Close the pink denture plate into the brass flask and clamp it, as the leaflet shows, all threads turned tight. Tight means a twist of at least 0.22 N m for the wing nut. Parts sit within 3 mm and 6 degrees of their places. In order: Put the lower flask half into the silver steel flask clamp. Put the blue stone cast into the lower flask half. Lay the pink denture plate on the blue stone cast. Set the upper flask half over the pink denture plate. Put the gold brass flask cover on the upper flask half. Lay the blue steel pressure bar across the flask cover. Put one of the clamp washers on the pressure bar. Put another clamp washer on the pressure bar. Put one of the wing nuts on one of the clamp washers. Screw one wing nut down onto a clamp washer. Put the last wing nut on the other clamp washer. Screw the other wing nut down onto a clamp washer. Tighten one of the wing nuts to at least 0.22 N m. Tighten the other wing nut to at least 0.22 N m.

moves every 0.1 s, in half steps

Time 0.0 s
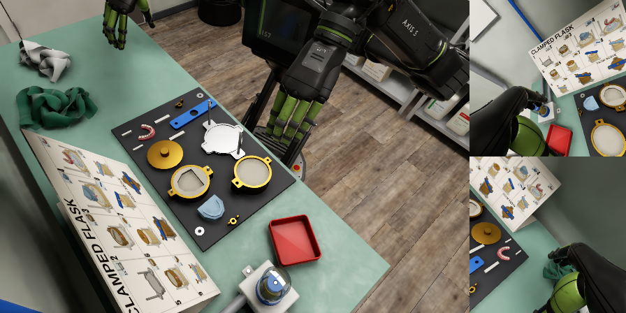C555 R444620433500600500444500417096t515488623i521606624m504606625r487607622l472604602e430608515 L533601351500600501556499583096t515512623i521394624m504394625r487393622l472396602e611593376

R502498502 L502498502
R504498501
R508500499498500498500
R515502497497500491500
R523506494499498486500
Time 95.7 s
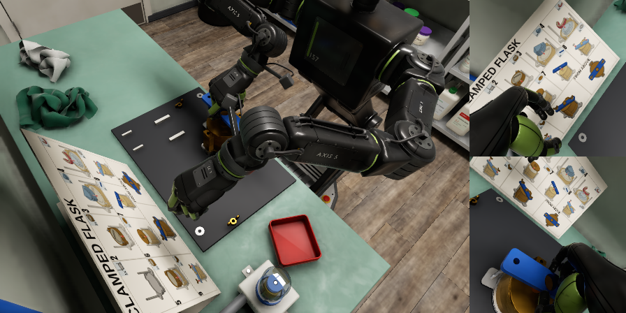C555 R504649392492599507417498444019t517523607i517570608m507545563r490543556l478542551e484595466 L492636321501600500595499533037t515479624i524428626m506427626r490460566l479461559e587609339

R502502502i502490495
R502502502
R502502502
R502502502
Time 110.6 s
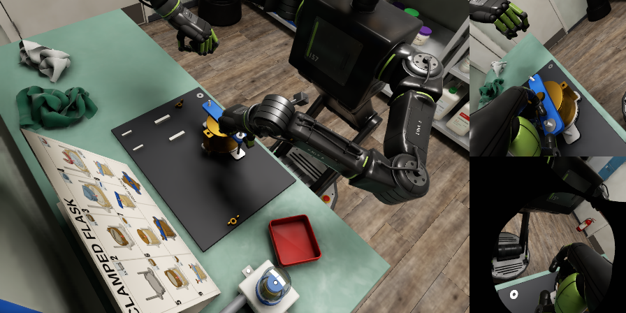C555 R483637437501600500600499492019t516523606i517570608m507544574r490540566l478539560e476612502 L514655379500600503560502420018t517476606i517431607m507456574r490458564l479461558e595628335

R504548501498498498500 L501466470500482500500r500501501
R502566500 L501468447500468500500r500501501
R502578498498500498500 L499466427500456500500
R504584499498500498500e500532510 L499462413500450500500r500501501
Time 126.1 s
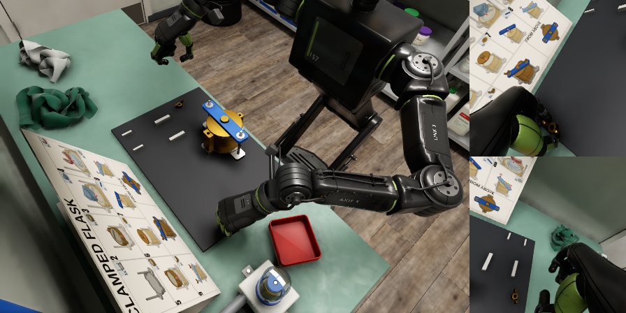C555 R468635424499600498407498463018t517524607i517569607m506544574r490540566l479539560e481598510 L512674328500600500599500513010t515471624i515435626m506457574r490460566l479461560e611631330

Lt499497500i500505500
Lt499497500i500505500
Lt500496500i501506500
Lt500496500i501507499
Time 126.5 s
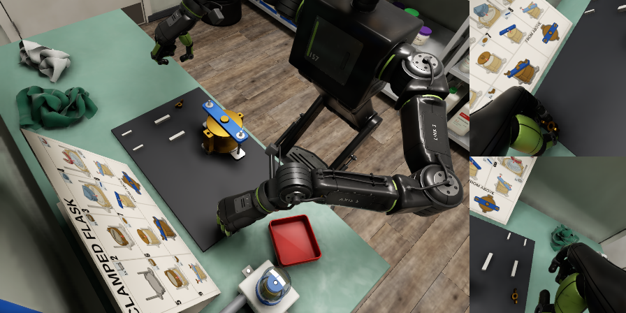C555 R468635425499600498407498463018t517524607i517569607m506544574r490540566l479539560e481598510 L512674328500600500599500513005t515467624i515437627m506457574r490460566l479461560e611631330

Lt500496500i501509499
Lt501500500i500505499
Lt501494498i502509497m500500499l500500499
Lt501489496i502514495m500500497r500500497l501500497
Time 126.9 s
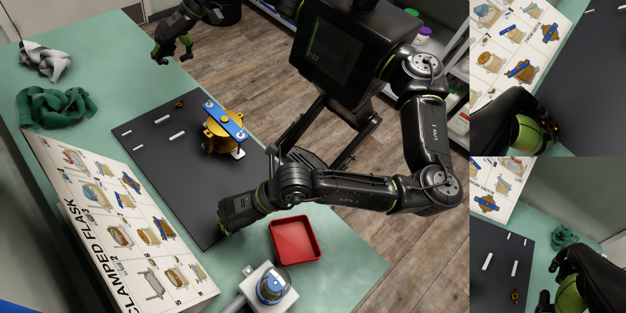C555 R468635425499600498407498463018t517524607i517569607m506544574r490540566l479539560e481598510 L512674328500600500599500513004t515467624i516440626m506456574r490460566l478461559e611631330

Lt501485495i503517494
Lm500500497r500500497
Lm500500497r500500497l501500497
Lm500500497
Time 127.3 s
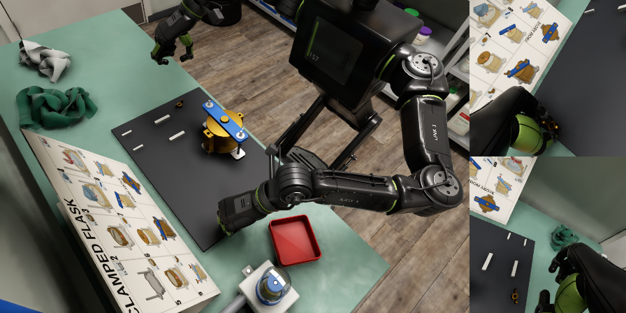C555 R468635425499600498407498463018t517524607i517569607m506544574r490540566l479539560e481598510 L512674328500600500599500513002t515465624i516440626m506456570r490460562l479461556e611631330

Lm500500497r500500497
Lm500500497r500500497l500500498
hold
Lm500500497r500499498l500500498
L504500501
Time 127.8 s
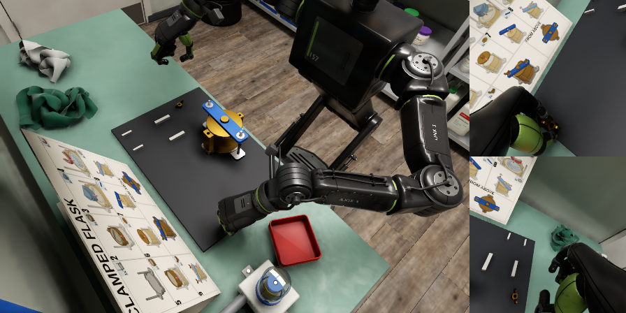C555 R468635425499600498407498463018t517524607i517569607m506544574r490540566l479539560e481598510 L512674328500600500599500513002t515465624i516440626m506456566r491460558l479461553e611631330

L506488503m500500497r499499498l500499499
L504474509
L504464525500504500500t500491497i501510497m500499498r499499499l500499499e500480498
L504460543500506500500t500494498i501507498r500498499l500499499
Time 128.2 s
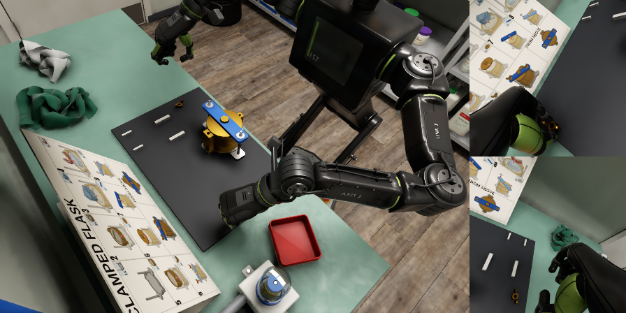C555 R468635424499600498407498463018t517524607i517569607m506544574r490540566l479539560e481598510 L512670330501600500599499512002t515466624i516441626m507456564r490459557l479460552e612628330

L505454562500506500500m500499500r500498500l500499500
L507450574500508500500m500500501
L508448581500508498500r500500501
L508446581500508498500t500491498i501509497
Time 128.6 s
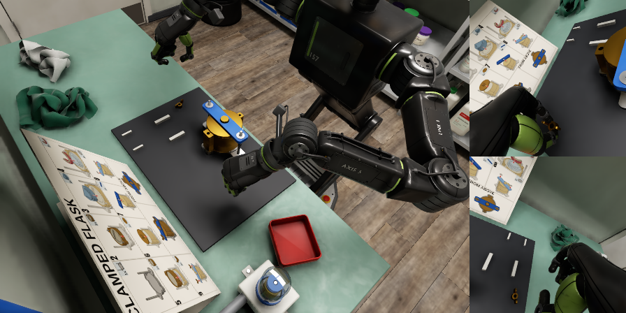C555 R468635424499600498407498463018t517524607i517569607m506544574r490540566l479539560e481598510 L514659348501600500600499506003t515466624i516441626m507455564r490458557l478459552e610624330

L507448585502510500500t501490497i502511496r500500499
L507452585502510500500t501488497i502512496m500500499l500499499
L507454585500508498500t501490497i502510497e468470509
L509454585500508498500t501488496i501511496r500499499e466470510
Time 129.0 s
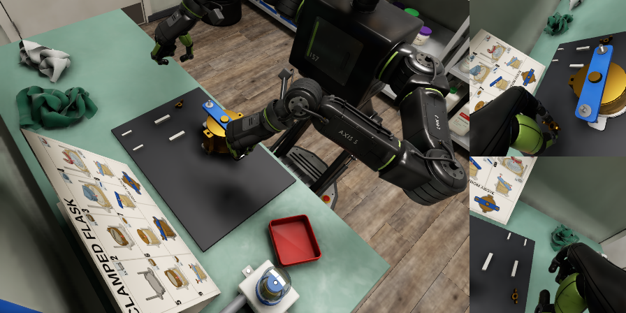C555 R468635424499600498407498463018t517524607i517569607m506544574r490540566l479539560e481598510 L515648366502600500600498499003t515466624i516441626m507455563r490457556l478458551e605619331

L508462579500508500500t502487496i502513496e472474509
L506470566500508500500t501486495i502515495
L506488546t501488496i502512496
L504504525502504500500t500493498i501508498
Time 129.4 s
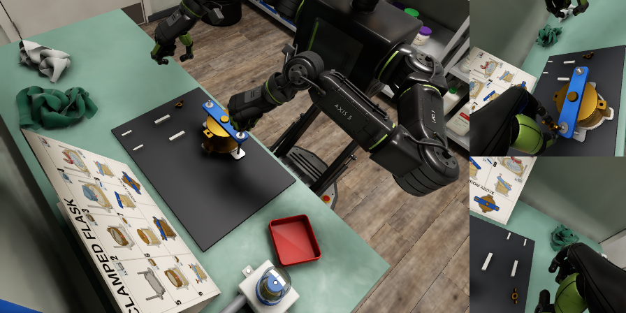C555 R468635425499600498407498463018t517524607i517569607m506544574r490540566l479539560e481598510 L516644379502600499600498494002t515466624i516441626m507455563r490457556l478458551e599614333

L503508509t500494499i501507498r500500501
Lm500500501r500501501l501501501
L504498501
Lt501493498i501507498m500500502r500501501
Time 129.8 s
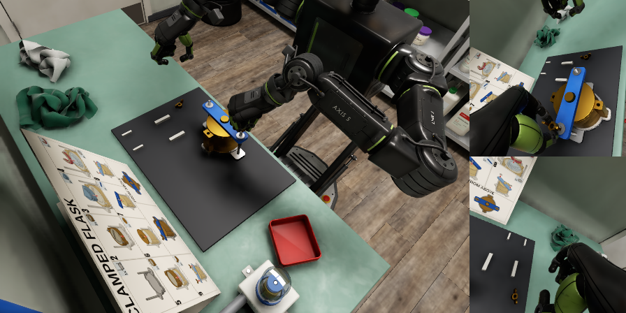C555 R468635424499600498407498463018t517524607i517569607m506544574r490540566l479539560e481598510 L516645379502600500600498493003t515466625i516441626m507455564r490458557l478459552e599615333

hold
hold
L500500500
L498504500500500502500
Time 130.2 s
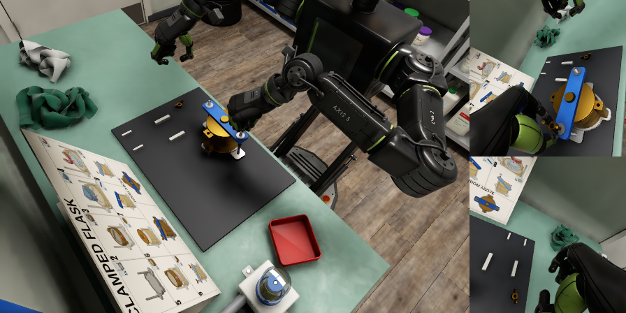C555 R468635425499600498407498463018t517524607i517569607m506544574r490540566l479539560e481598510 L515645379502600500600498493003t515466624i516441626m507455565r490458557l479459552e599615333

L498506500
L502506500
L502504500
L502504500
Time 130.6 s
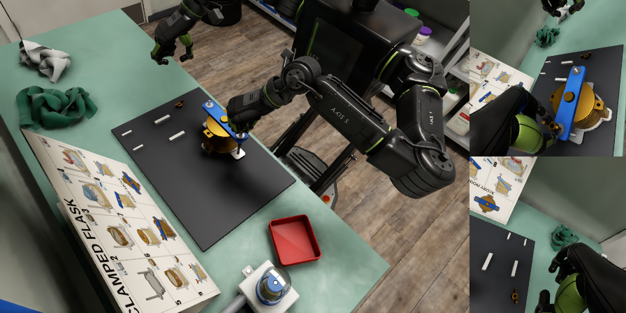C555 R468635425499600498407498463018t517524607i517569607m506544574r490540566l479539560e481598510 L515647379501600500600499493003t515466624i516441626m507455565r490458557l479459552e599616333

L502504500
L504506501
L504506501
L502506500
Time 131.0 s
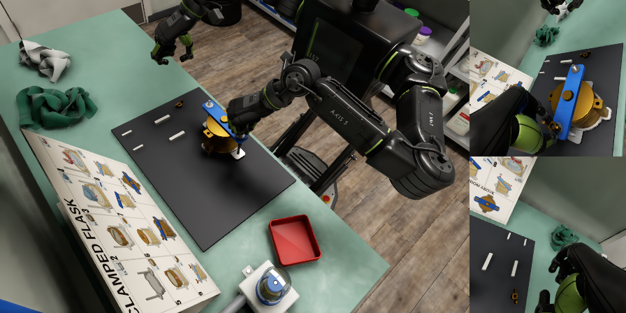C555 R468635425499600498407498463018t517524607i517569607m506544574r490540566l479539560e481598510 L515648379501600500600499493003t515466624i516441626m507455565r490458557l479459552e599617333

L502506500
L502506500
L502504500
hold
Lt500491497i501508498
Lt501489497i502509497m500500499r499499499
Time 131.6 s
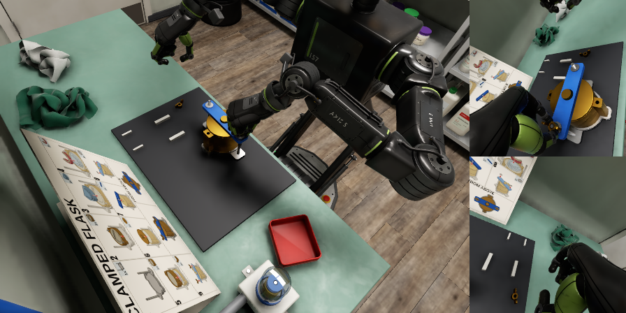C555 R468635424499600498407498463018t517524607i517569607m506544574r490540566l479539560e481598510 L515650379501600500600499493003t515466624i516441626m507455564r490457557l479459552e599618333

Lt501488496i502510496m500500498
Lt501494498i501505498m500500499
Lt500501500i499500500m500500501r501501501
Lt500503500i499497500
Lt500504500i499496500
Lt500510500i499489500m500500502r500500502l500501502
Lt500510500i499489500m500502504r499500503
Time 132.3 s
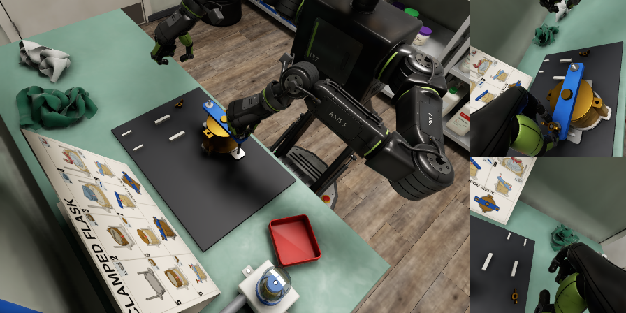C555 R468635425499600498407498463018t517524607i517569607m506544574r490540566l479539560e481598510 L515650379501600500600499493011t515471624i515436626m507455565r491458558l479459552e599618333

Lt500506500i500492500m500500503r499501504l500501505
Lt500502500m500502504r499500504
Lm500501504
Li500501500m499500505r500500502l500500502
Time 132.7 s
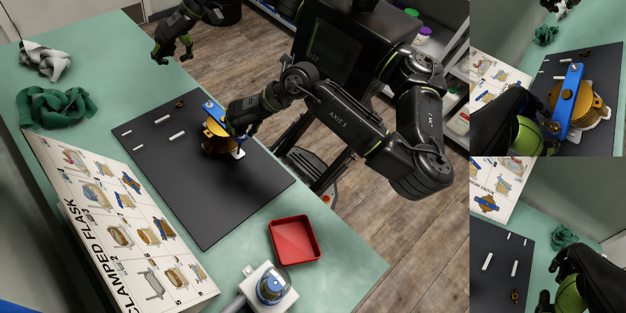C555 R468635425499600498407498463018t517524607i517569607m506544574r490540566l479539560e481598510 L515650379501600500600499493020t515478624i515428626m507457571r490459563l478460557e599618333

L497498495r500500502
L484500489498500502500
L478500488l501500501
L478500488m500500501r500501501
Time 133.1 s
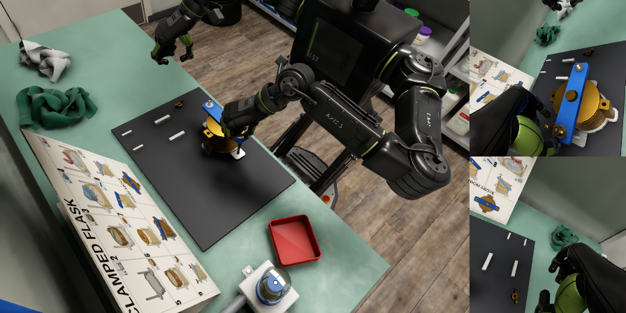C555 R468635425499600498407498463018t517524607i517569607m506544574r490540566l479539560e481598510 L512650377501600499600499493020t515478624i515428626m506456573r490459565l478460558e597618333

L479498492
L480498498l500501501
L481496503r500500501
L484496507
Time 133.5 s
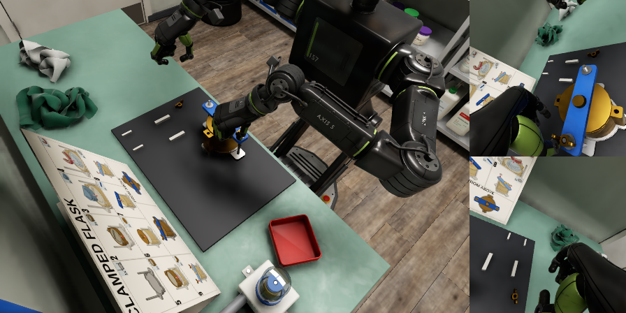C555 R468635425499600498407498463018t517524607i517569607m506544574r490540566l479539560e481598510 L508650376501600499600499493021t514479624i515429626m506457574r490460566l479461559e594618335

L485498514t501497500
L489498518t502495500
L494498521
L500498524t503494500
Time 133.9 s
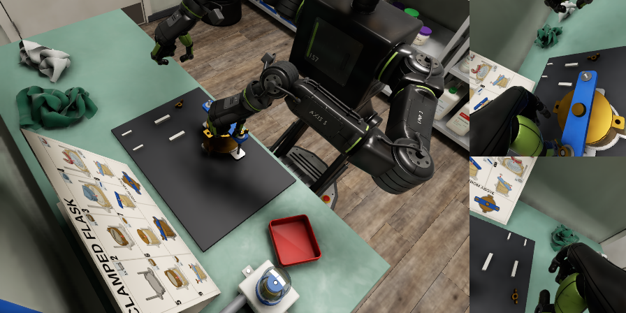C555 R468635424499600498407498463018t517524607i517569607m506544574r490540566l479539560e481598510 L505650379501600499600499493023t513480625i515429626m506457574r490459566l478461560e591618336

L508498526t504495500
L514498523
L519498518t506498500
L524498512t506501500
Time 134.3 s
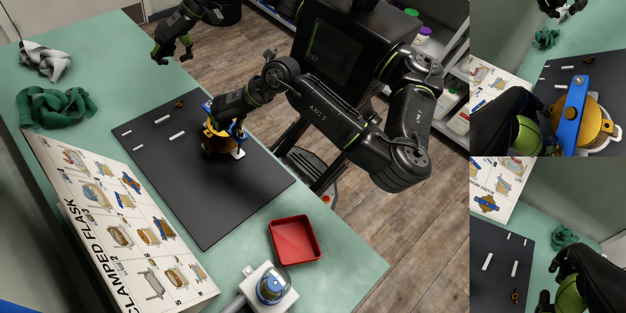C555 R468635425499600498407498463018t517524607i517569607m506544574r490540566l479539560e481598510 L506650383500600499600500493016t513473624i515429626m506457574r490459566l478461560e590618337

L525500507e513492494
L527502499t504505500e518494493
L524502490t502506500
L521502485t501508501
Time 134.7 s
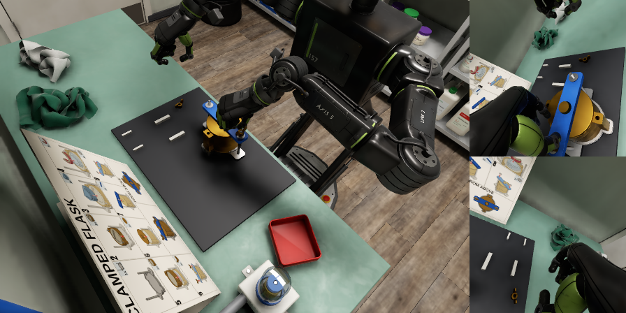C555 R468635425499600498407499463018t517524607i517569607m506544574r490540566l479539560e481599510 L510650383500600499600499493015t519473624i515429626m506457574r490459566l478461560e593617335

L516500480t499508501
L510500475t497507501
L502500476t495506500
L496498475t494503500
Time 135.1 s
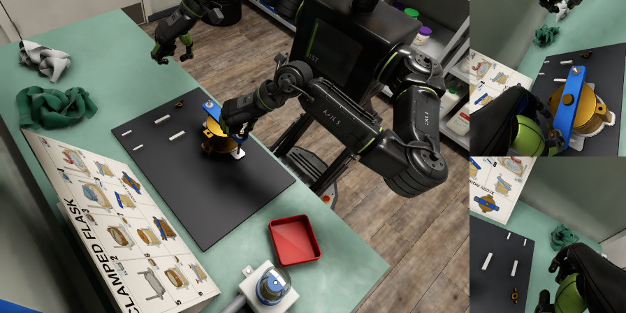C555 R468635425499600498407498463018t517524607i517569607m506544574r490540566l479539560e481599510 L512651380501600499600499493023t521481625i515429626m506457574r490459566l478461560e596618334

L490498478t493500500
L485498483t492498500
L481498491t492495500
L480498496t494493499
